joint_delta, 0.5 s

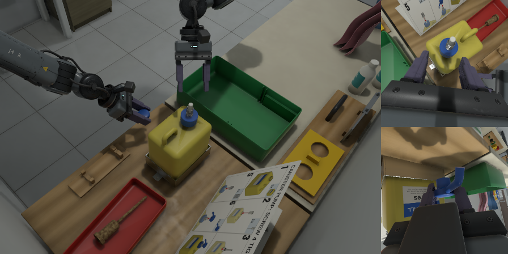R joints 50 58 -122 104 16 -8 -129, 340 -180 94, 40 59 -70, -83 56 0, 36. L joints 48 21 -80 107 -39 -59 -86, 443 -84 254, 52 -38 -76, -59 -81 0, 60. Torso joints 619. Base. Camera 849 -504 887, -40 42 -82, 65 75 7

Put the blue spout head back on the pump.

R622598526695399363582491 L477633476646541482490534 B500500500
